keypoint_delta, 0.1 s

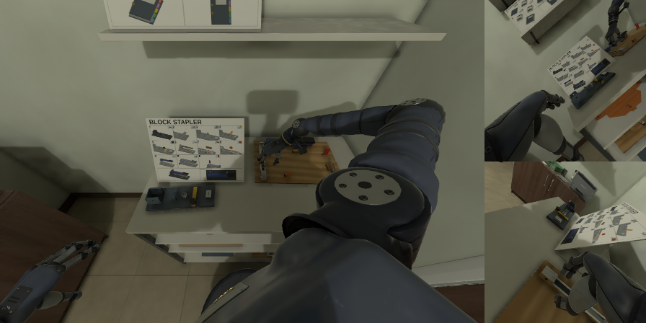R 127 589 491, 0 100 0, -100 0 -7, 37, tips 15 21 124, 24 73 126, 6 73 125, -10 40 66, -21 39 59. L -414 510 61, 7 91 42, -15 43 -89, 96, tips 15 12 123, 21 -106 124, 4 -106 125, -13 -107 122, -28 -104 102. Base. Head -41 49. Camera 1467, 0 76 65, 100 0 0

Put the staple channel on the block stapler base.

R489510548498500497507501504t500500500i500500499m500500500r500500500l500500500 L499500501501501499501501499 B500500500
